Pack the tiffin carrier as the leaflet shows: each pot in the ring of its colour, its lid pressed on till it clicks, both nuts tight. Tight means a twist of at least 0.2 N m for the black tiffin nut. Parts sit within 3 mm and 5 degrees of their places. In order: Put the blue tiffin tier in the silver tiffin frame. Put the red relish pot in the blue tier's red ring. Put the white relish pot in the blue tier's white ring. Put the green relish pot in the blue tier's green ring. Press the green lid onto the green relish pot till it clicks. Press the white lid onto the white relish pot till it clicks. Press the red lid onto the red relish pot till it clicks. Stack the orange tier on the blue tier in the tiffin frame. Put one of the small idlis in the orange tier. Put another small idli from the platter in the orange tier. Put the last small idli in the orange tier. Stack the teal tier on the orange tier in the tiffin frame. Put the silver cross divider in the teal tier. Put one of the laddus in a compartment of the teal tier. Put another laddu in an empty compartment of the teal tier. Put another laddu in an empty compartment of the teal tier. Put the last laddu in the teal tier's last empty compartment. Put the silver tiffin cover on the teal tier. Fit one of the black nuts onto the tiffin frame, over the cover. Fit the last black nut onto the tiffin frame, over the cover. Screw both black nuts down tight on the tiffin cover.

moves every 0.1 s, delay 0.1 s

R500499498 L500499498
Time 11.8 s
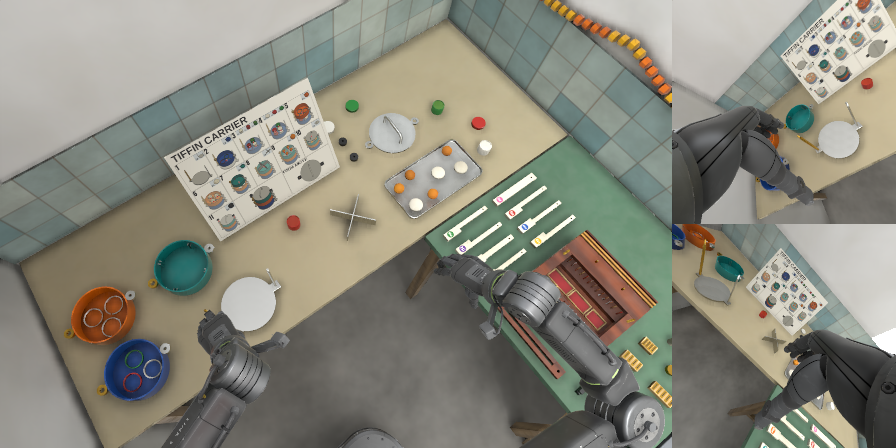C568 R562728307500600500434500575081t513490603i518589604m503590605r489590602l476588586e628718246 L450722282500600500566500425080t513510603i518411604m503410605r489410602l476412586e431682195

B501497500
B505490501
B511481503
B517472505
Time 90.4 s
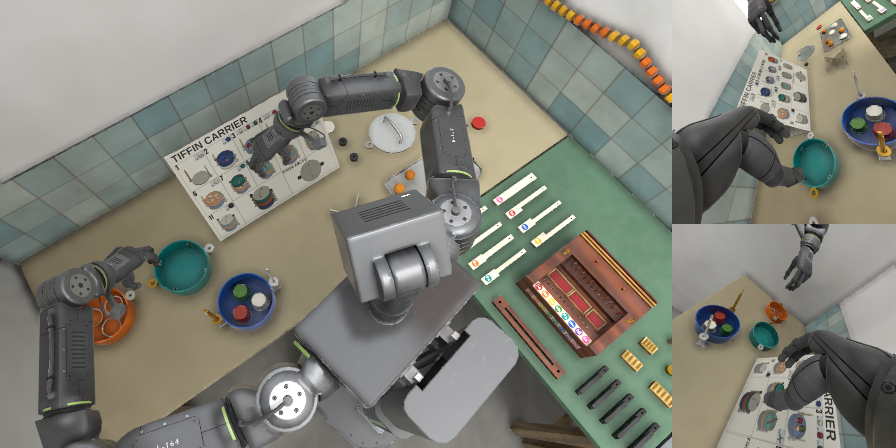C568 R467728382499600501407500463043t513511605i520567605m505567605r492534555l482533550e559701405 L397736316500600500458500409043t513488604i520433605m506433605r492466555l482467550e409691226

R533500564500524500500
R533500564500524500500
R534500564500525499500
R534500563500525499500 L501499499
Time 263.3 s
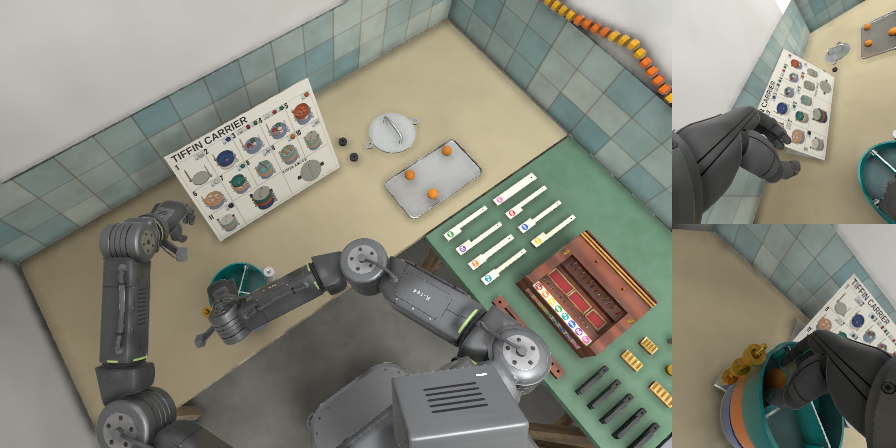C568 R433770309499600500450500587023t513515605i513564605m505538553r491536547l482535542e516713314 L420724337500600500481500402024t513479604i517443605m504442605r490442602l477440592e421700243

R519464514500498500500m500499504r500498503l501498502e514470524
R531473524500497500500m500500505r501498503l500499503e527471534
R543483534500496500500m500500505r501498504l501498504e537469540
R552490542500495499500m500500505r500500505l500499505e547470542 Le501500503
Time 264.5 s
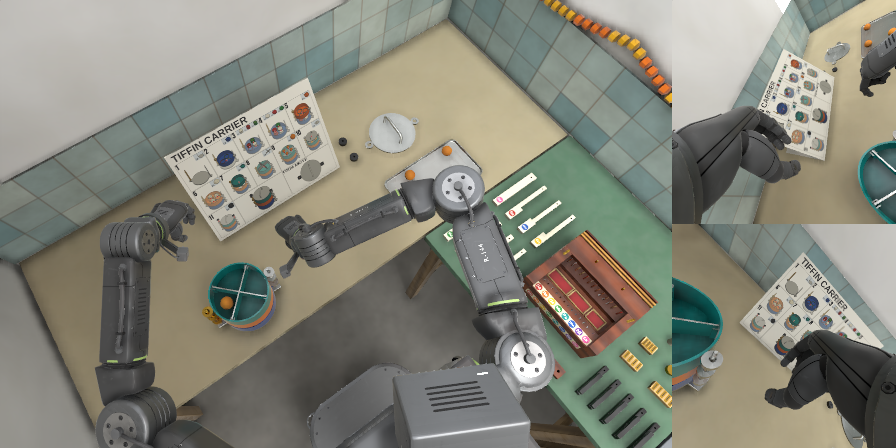C568 R477758346499600501436499577023t513515605i513564605m505537562r492534555l482532550e565694343 L421724337500600500481500402024t513479604i517443605m504442605r490442602l477440592e421699243

R558496546500494500500e563495502
R558497546500494500500e560496498
R557496546500495500500e558496494
R557496546500495499500e554497491
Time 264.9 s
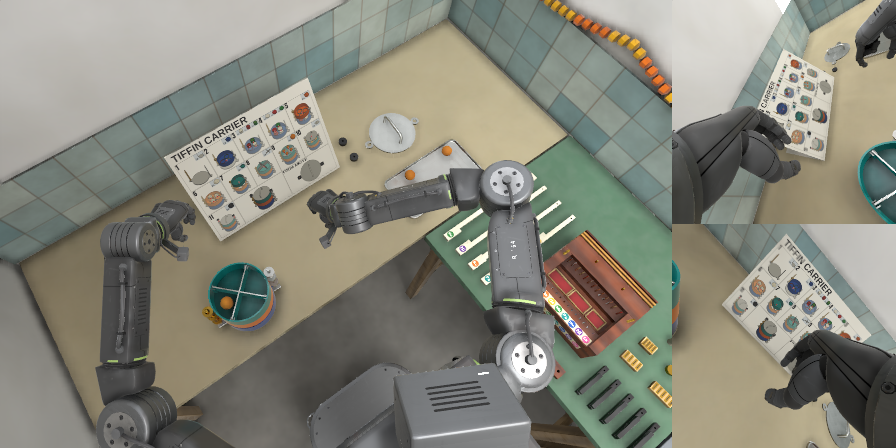C568 R495757361500600500431499572023t513515605i513564605m505537562r492534555l482532550e586693343 L421724337500600500481500402024t513479604i517443605m504442605r490442602l477440592e421699243

R557496546500494500500e549498489
R557496546500494500500
R557496546500494500500
R557497546500494500500
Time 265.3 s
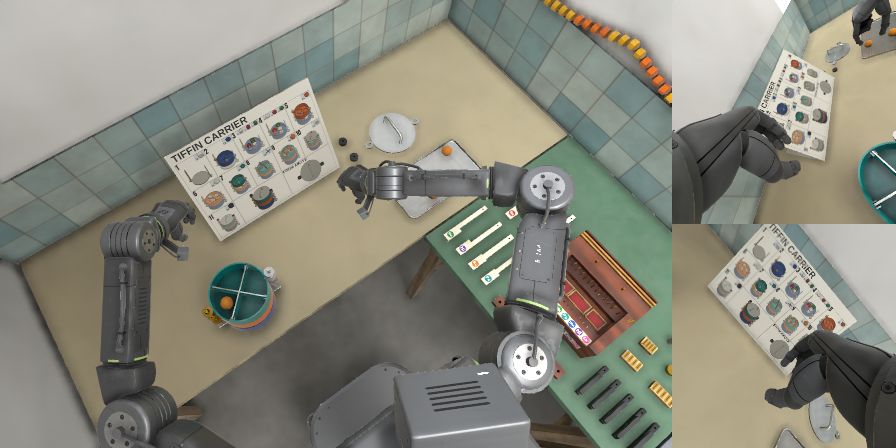C568 R514756377500600500426500568023t513515605i513564605m505537562r492534555l482532550e602693339 L421724337500600500481500402024t513479604i517443605m504442605r490442602l477440592e421700243

R557496546500494499500
R556497546501494499500
R556499545501494500500
R555505544501495500500
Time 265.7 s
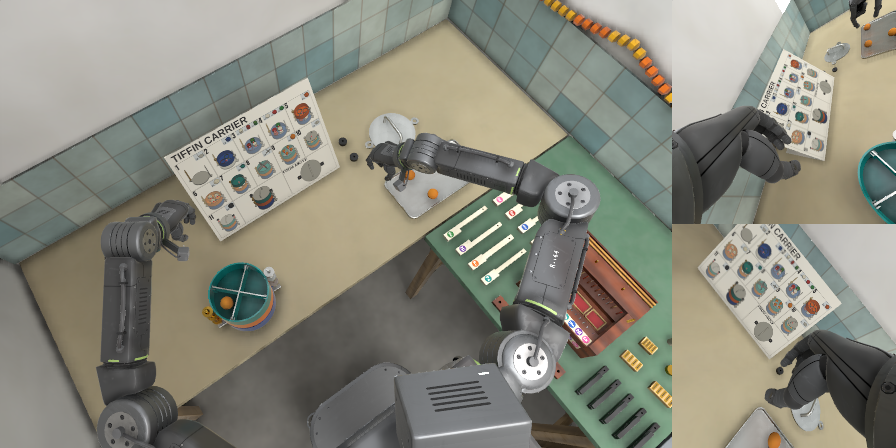C568 R532755392500600500422500562023t513515605i513564605m505537562r492534555l482532550e610694336 L421724337500600500481500402024t513479604i517443605m504442605r490442602l477440592e421700243

R553513542501495500500
R548523539501495500500e495513503
R542534534501495500500
R534544527
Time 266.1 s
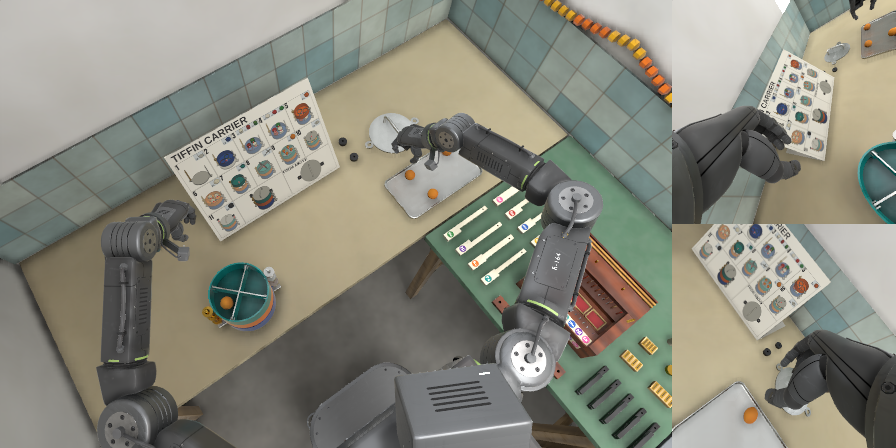C568 R548762406499600499418500558023t513515605i513564605m505537562r492534555l482532550e611699336 L421724337500600500481500402024t513479604i517443605m504442605r490442602l477440592e421700243

R526552520501497499500
R517557513
R510559507
R505554502
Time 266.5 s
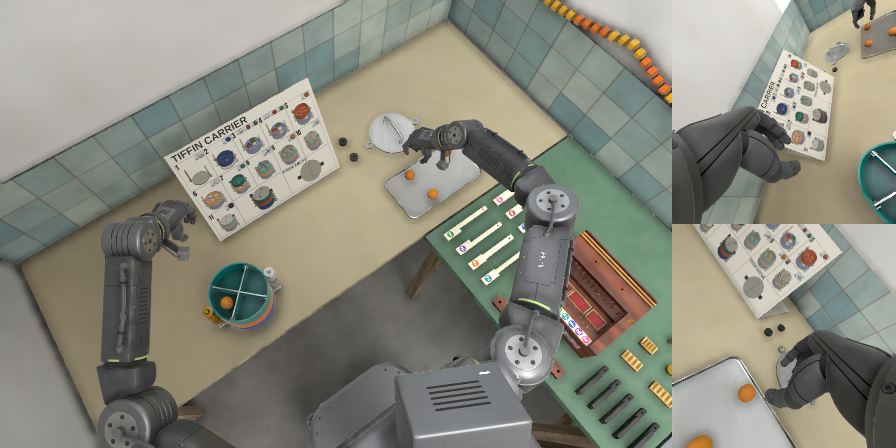C568 R556780412500600500417500556023t513515605i513564605m505537562r492534555l482532550e604709338 L421724338500600500481500402024t513479604i517443605m504442605r490442602l477440592e421700243

R502545499
R500530498
R500516498
R499506498
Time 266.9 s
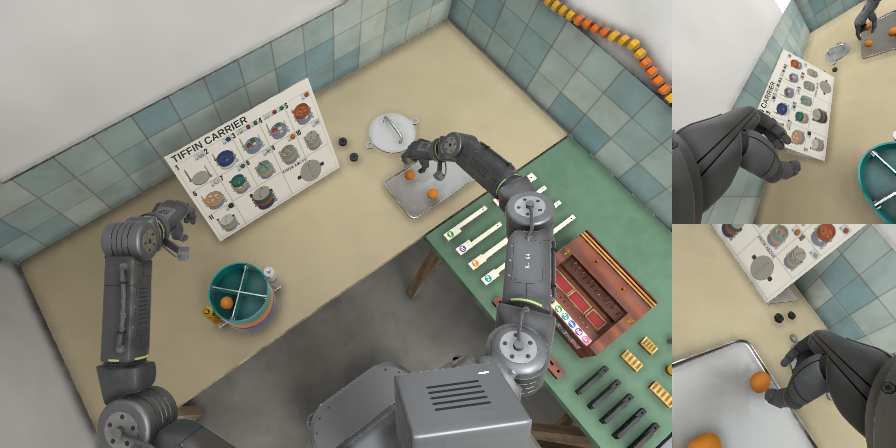C568 R556792413500600500417500556023t513515605i513564605m505537562r492534555l482532550e599716338 L421724338500600500481500402024t513479604i517443605m504442605r490442602l477440592e421700243

hold
hold
hold
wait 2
R499498497
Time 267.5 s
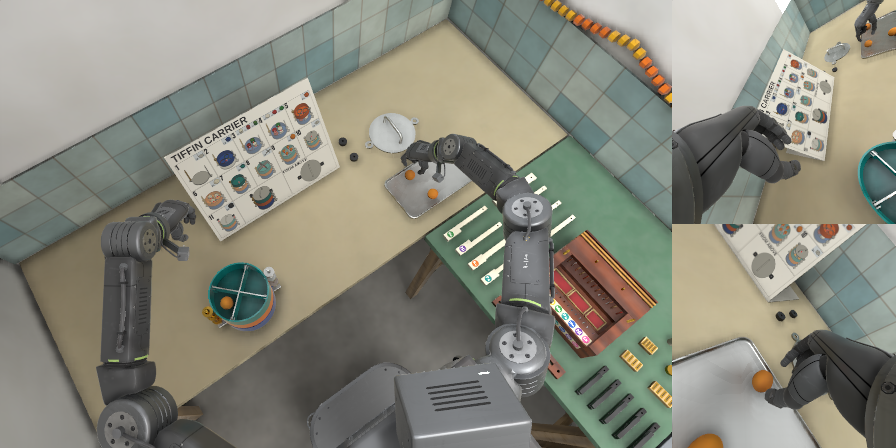C568 R556792412500600500417500556023t513515605i513564605m505537562r492534555l482532550e599717338 L421724337500600500481500402024t513479604i517443605m504442605r490442602l477440592e421700243

R498497497
R498497497
hold
hold
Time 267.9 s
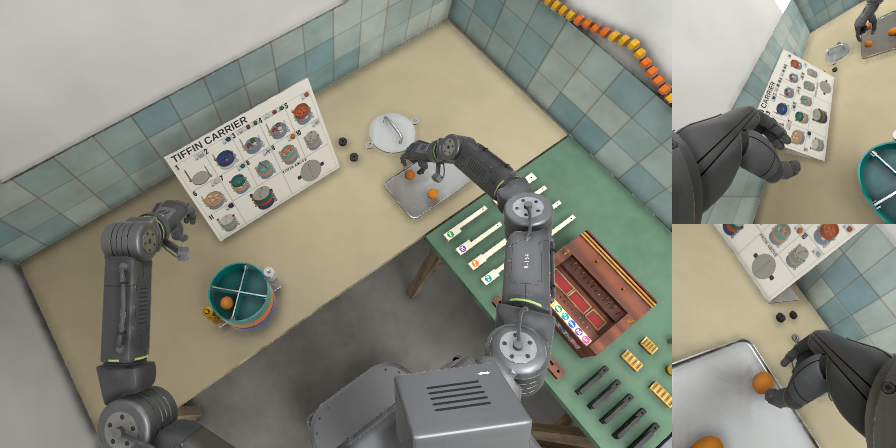C568 R556792412500600500417500556023t513515605i513564605m505537562r492534555l482532550e599716338 L421724337500600500481500402024t513479604i517443605m504442605r490442602l477440592e421700243

R500499498
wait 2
R500504498t500496500i500504500
R500510497
R500516497
R500518498
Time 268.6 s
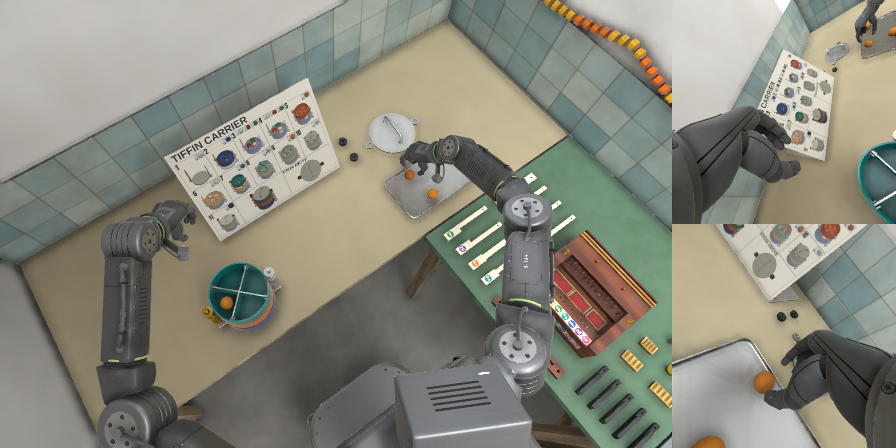C568 R556794412500600500417500556028t513512605i513567605m505537562r492534555l482532550e598718337 L421724337500600500481500402024t513479604i517443605m504442605r490442602l477440592e421700243

R500518498
R500515498
R500509498500500500500
hold
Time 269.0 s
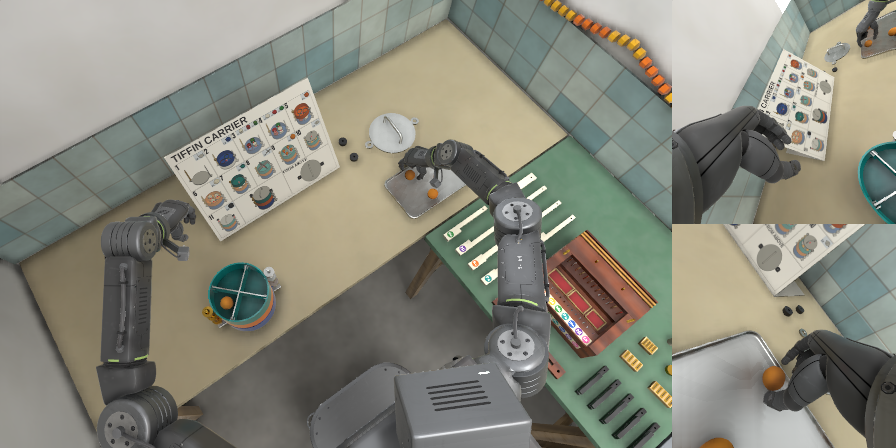C568 R556800412500600500417500556029t513511604i513567605m505537562r492534555l482532550e595722337 L421724338500600500481500402024t513479604i517443605m504442605r490442602l477440592e421700243

hold
R500499498
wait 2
Rt500506500i500495500
hold
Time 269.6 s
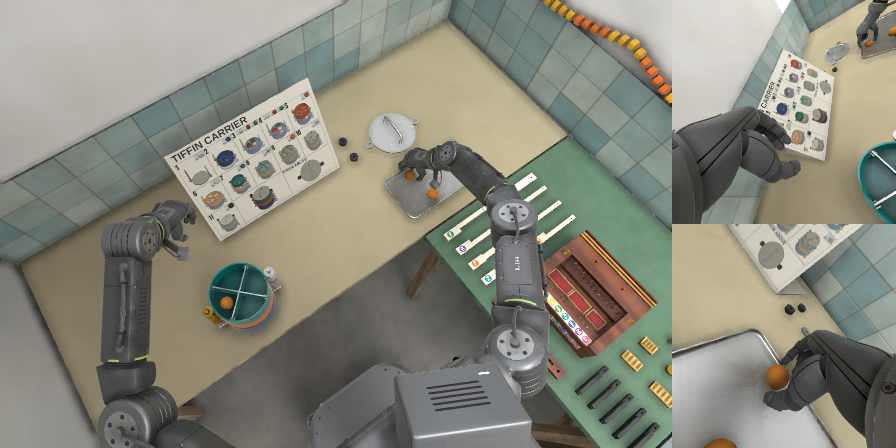C568 R556801412500600500417500556028t513511604i513567605m505537562r492534555l482532550e594723337 L421724337500600500481500402024t513479604i517443605m504442605r490442602l477440592e421700243

Ri500495500
Rt500504500i500495500
Rt500504500i500495500
Rt500504500i500495500
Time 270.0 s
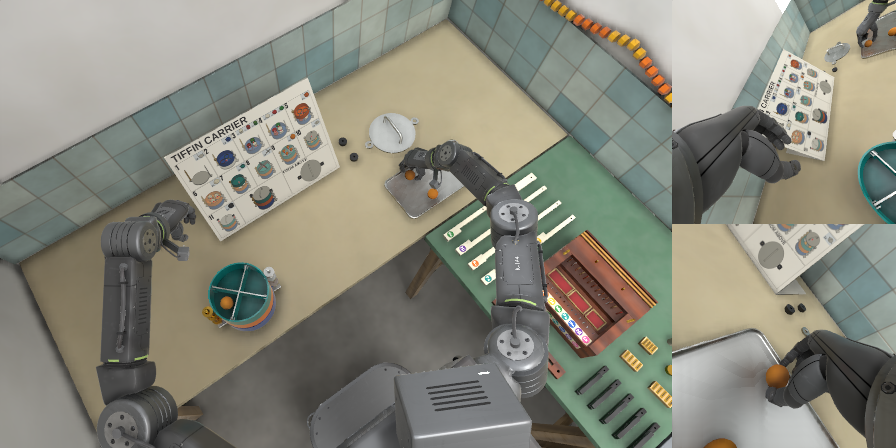C568 R556801412500600500417500556018t513518605i513560605m505537562r492534555l482532550e594723337 L421724337500600500481500402024t513479604i517443605m504442605r490442602l477440592e421700243

Rt500501500i500497500
Rt499504499i500496499l500501499
Rt500509498i501492498m500500497r500500498l500500498
Ri501492498
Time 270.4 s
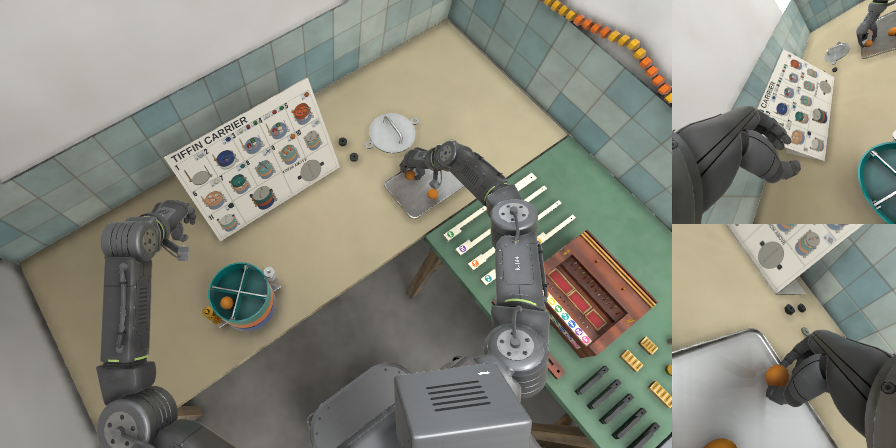C568 R556801412500600500417500556016t513519605i513559605m505537562r492534555l482533550e594723337 L421724337500600500481500402024t513479604i517443605m504442605r490442602l477440592e421700243

R500496498t501510498i501491498r500500497l501500498e498496502
R500490498m500500497l501500498
R499480498r500500498l501500498
R498468497500499500500m500500497r500500498l500500498
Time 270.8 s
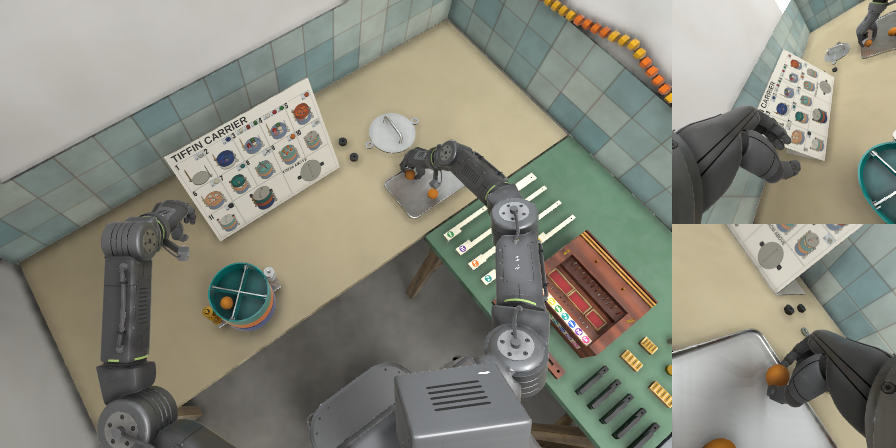C568 R556799412500600500417500556015t513520604i513558605m506537558r492534552l483533547e596720338 L421724338500600500481500402024t513479604i517443605m504442605r490442602l477440592e421700243

R492458492500497500500
R482451485500495500500t500509498m500500498r500500498l500500498
R470453476500491500500e516468501
R459462467500488500500m500500498r500500498l500501498e509474502
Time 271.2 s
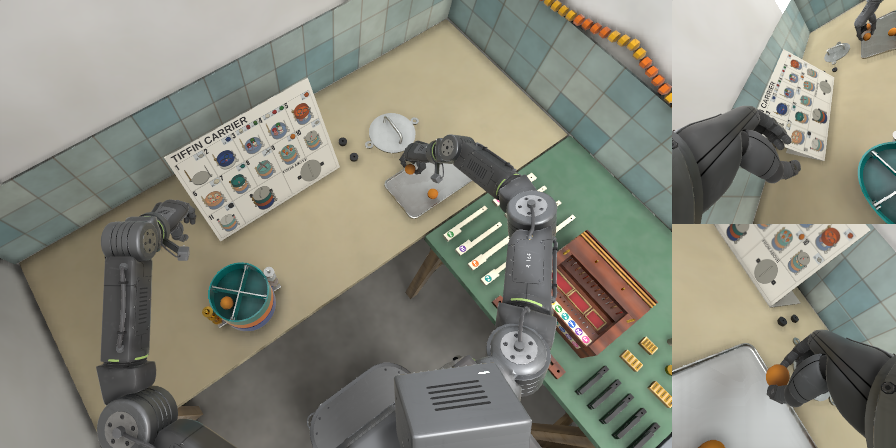C568 R552786409500600500415500553015t513520604i513558605m506537555r492534550l483533545e603710338 L421724337500600500481500402024t513479604i517443605m504442605r490442602l477440592e421700243

R451472461500486500500e501480503
R446480459499484500500e493487504
R444484458499484501500m500501499r499501499l500501499e487489506
R443486457499483501500e483494507
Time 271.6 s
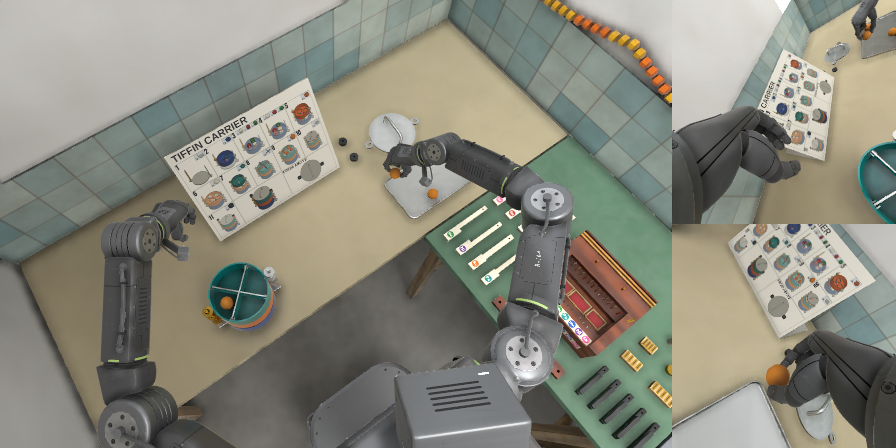C568 R537778398500600501408500539015t513520604i513558605m506537553r492534548l482534543e603704339 L421724337500600500481500402024t513479604i517443605m504442605r490442602l477440592e421700243

R444487457500484500500e481494507
R444487457500484500500e475495509
R445487457500484500500r500501499l500501500e472495509
R445487457500483500500e470494508
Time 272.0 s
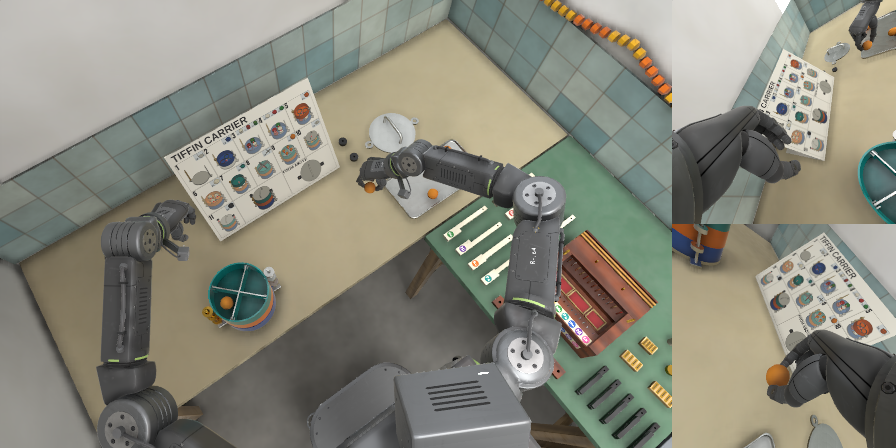C568 R518774384500600501402500522016t513520604i513558605m506538553r491535548l482535543e597702341 L421724337500600500481500402024t513479604i517443605m504442605r490442602l477440592e421700243

R445487457499483500500
R445487457500484500500
R445487457500484501500
R445487457500484501500e458499505
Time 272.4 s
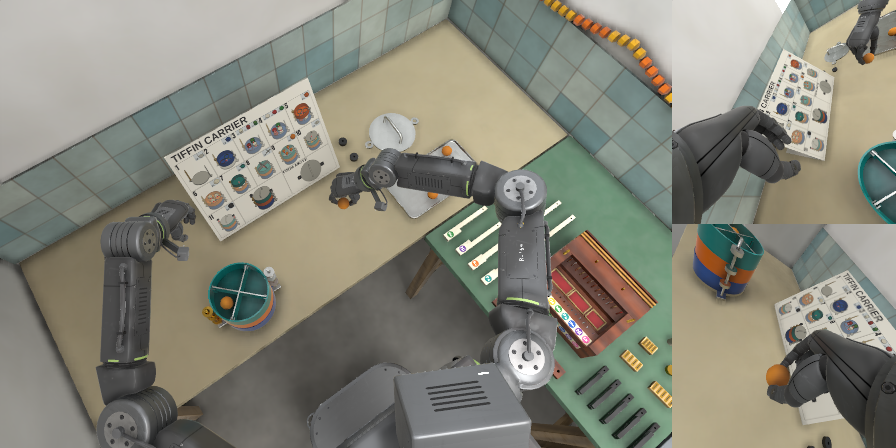C568 R500770371501600500400500503016t513520604i513558605m506538553r491535547l482535543e586700343 L421724337500600500481500402024t513479604i517443605m504442605r490442602l477440592e421700243

R445488457500484500500e454497503
R445487458500484500500e452499501
R445487458500484500500e451499498
R445487458500484501500e448502496
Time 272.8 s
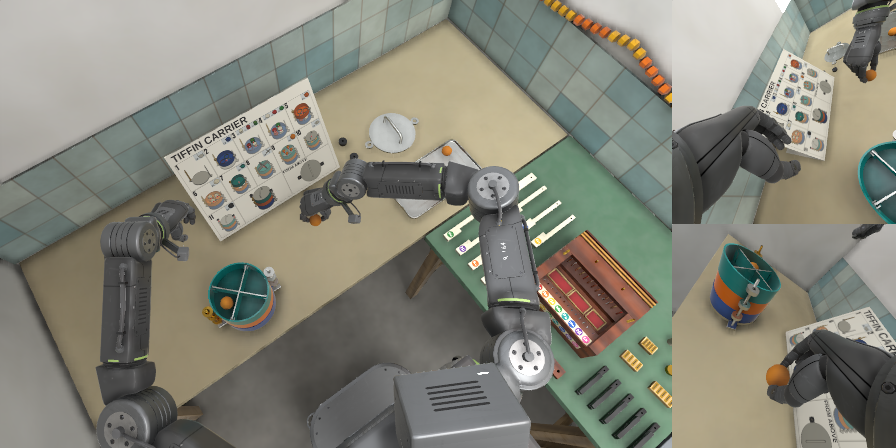C568 R482766357501600500401501485016t513520604i513558605m506538553r491535547l482535543e571699344 L421724337500600500481500402024t513479604i517443605m504442605r490442602l477440592e421700243

R445487458500484501500e447503492
R445488458500484501500e444506489
R446487458500484500500e443506485
R446488457500484500500e443506480
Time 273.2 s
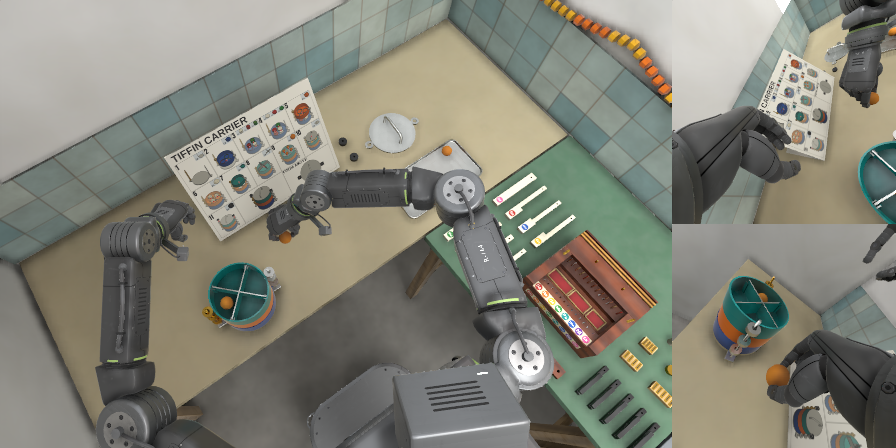C568 R464762344500600500406500467016t513520604i513558605m506538553r491535547l482535543e554700341 L421724337500600500481500402024t513479604i517443605m504442605r490442602l477440592e421700243

R446487458500484500500e441504475
R446487458500484501500
R450493461500485501500
R457500465500487501500
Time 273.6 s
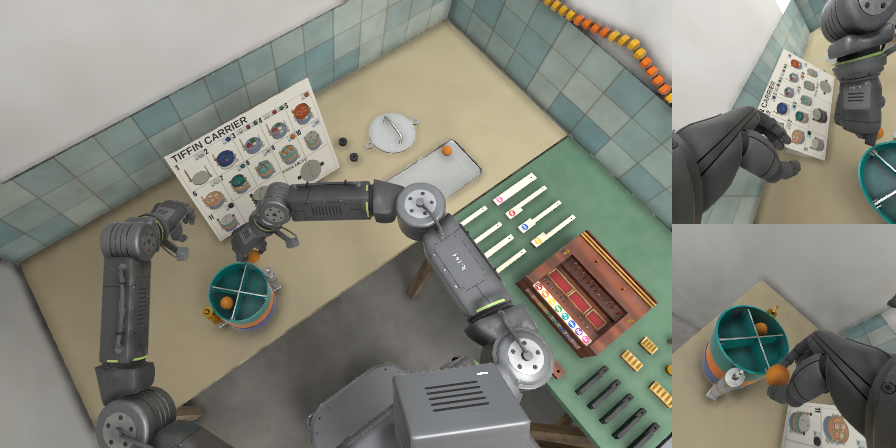C568 R446758331501600500413501450016t513520604i513558605m506538553r491535547l482535543e535702332 L420724337500600500481500402024t513479604i517443605m504442605r490442602l477440592e421700243

R468510473500491501500
R482519484
R493519492501498501500
hold
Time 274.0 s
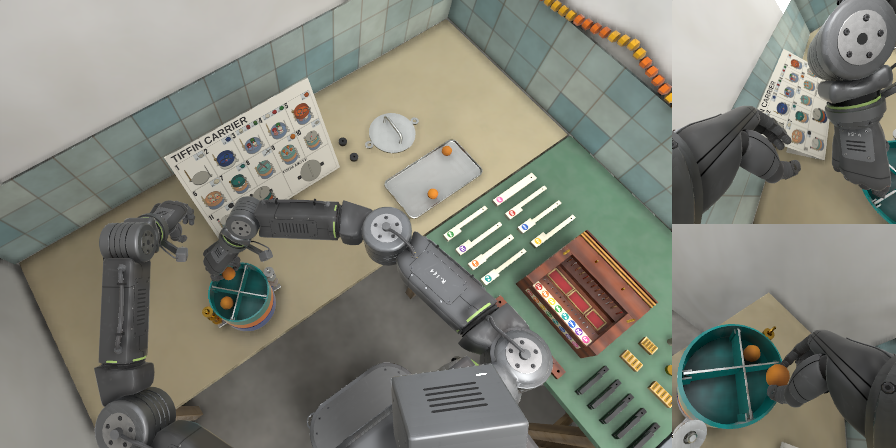C568 R435762323500600500419500442016t513520604i513558605m506538553r491535547l482535543e524707324 L420724337500600500481500402024t513479604i517443605m504442605r490442602l477440592e421700243

R502505499
hold
hold
hold
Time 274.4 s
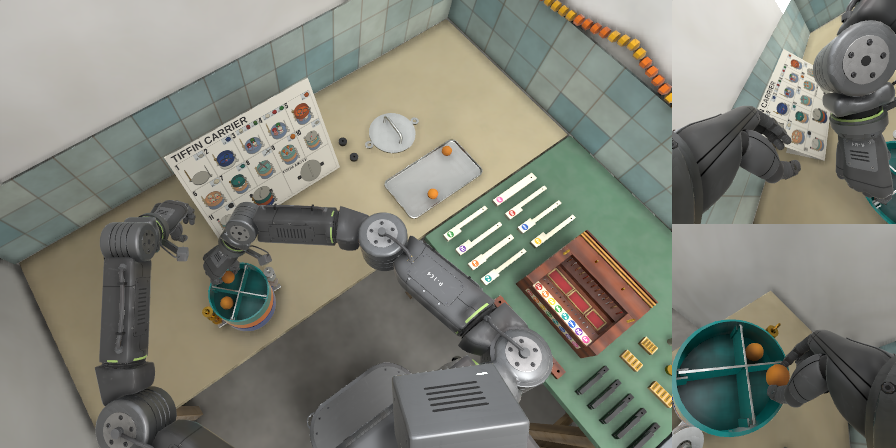C568 R435764322500600500419500442016t513520604i513558605m506538553r491535547l482535543e524708323 L420724337500600500481500402024t513479604i517443605m504442605r490442602l477440592e421700243

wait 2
R504499500
hold
R504499500
hold
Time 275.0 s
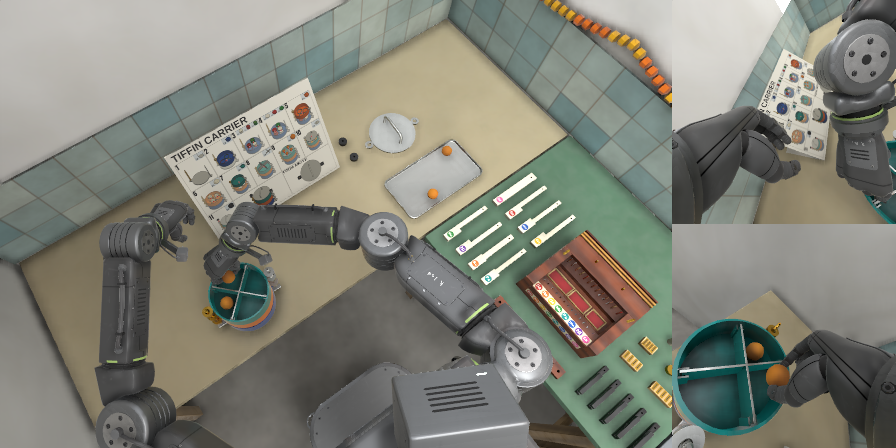C568 R435764323500600501419500442016t513520604i513558605m506538553r491535547l482535543e525708324 L420724337500600500481500402024t513479604i517443605m504442605r490442602l477440592e421700243

hold
hold
R502502500
R502506500
R502511499
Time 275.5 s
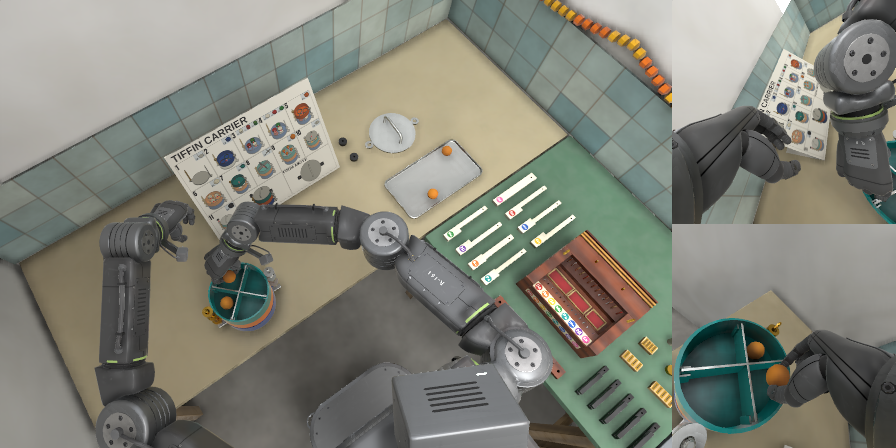C568 R435765323500600500419500442016t513520604i513558605m506538553r491535547l482535543e525708324 L420724337500600500481500402024t513479604i517443605m504442605r490442602l477440592e421700243

R501515499
R501520499
R502524499
R502521500500500500500
